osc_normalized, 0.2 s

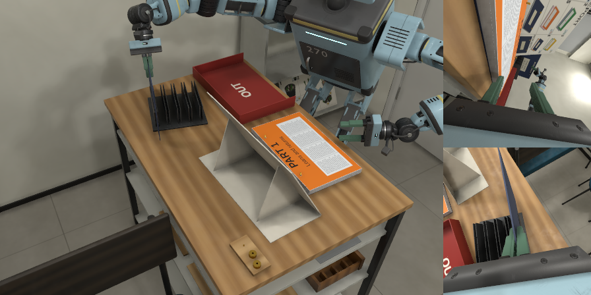R 703 -428 195, 33 40 -86, 76 -65 -1, 2. L 437 227 72, 49 -86 -12, 13 -7 99, 55. Base. Camera 1614 571 1020, -60 -45 -66, -60 80 0

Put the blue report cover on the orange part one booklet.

[-0.003, 0.000, 0.065, 0.000, 0.000, 0.000, 0.99, -0.022, 0.048, 0.116, 0.004, -0.011, 0.002, 0.00, 0.000, 0.000, 0.000]
